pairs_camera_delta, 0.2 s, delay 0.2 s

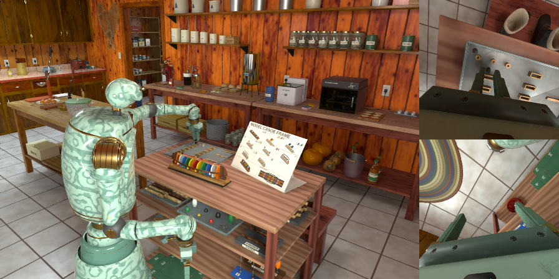R -101 541 1311, -1 94 34, -15 -33 93, 110. L -92 -7 2118, 9 88 47, 81 21 -55, 20. Base. Camera 1569, 0 -94 -34

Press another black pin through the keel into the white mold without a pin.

R: position x=+0 y=+0 z=+0 | L: position x=+0 y=+19 z=+7 rotation rx=-0.5 ry=+0.0 rz=+0.1
